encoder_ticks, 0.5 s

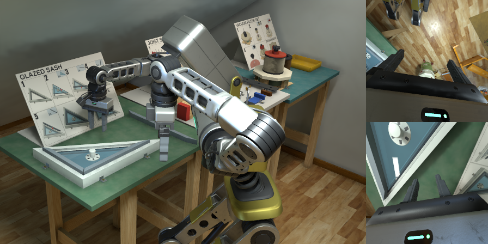R joints 98 57 -91 101 -85 94 -21, 449 -274 96, 1 0 -100, 91 -42 1, 42. L joints 10 128 36 120 -32 102 -133, 229 253 319, 0 0 -100, 0 100 0, 110. Torso joints 264. Base. Camera 290 1282 906, -10 -89 -45, -100 8 6
3157,2695,1012,3199,1077,3118,1813,42,2165,3506,2460,3419,1684,3209,533,110,264,0,0,2048

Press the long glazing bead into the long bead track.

3157,2983,1033,3314,1068,3153,2255,42,2165,3507,2460,3419,1684,3209,534,110,264,0,0,2048
